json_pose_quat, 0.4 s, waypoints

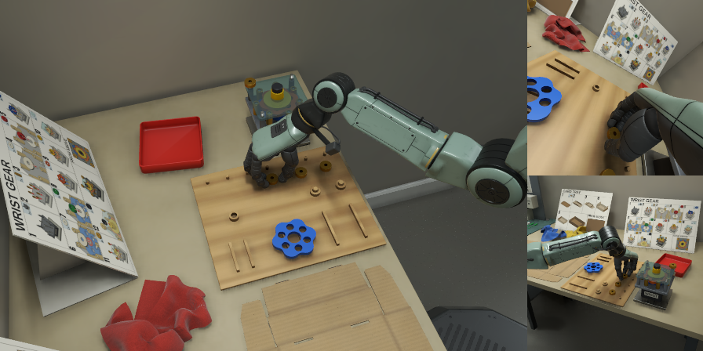R 660 63 847, 0 0 -100, 82 58 0, 23, tips 19 35 149, 32 75 150, 9 79 150, -13 51 67. Base. Camera 263 716 1786, 34 -53 -77, -85 -52 -2
{"arm": {"position": [0.660, 0.063, 0.847], "rotation": [0.000, 0.460, 0.888, 0.001], "gripper": 0.023, "thumb": [0.019, 0.035, 0.149], "index": [0.032, 0.075, 0.150], "middle": [0.009, 0.079, 0.150], "ring": [-0.013, 0.051, 0.067]}, "base": [0.000, 0.000, 0.000]}

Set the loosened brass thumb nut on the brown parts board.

{"arm": {"position": [0.660, 0.062, 0.847], "gripper": 0.038, "thumb": [0.020, 0.028, 0.148], "index": [0.031, 0.084, 0.150], "middle": [0.009, 0.084, 0.150], "ring": [-0.013, 0.049, 0.078]}}
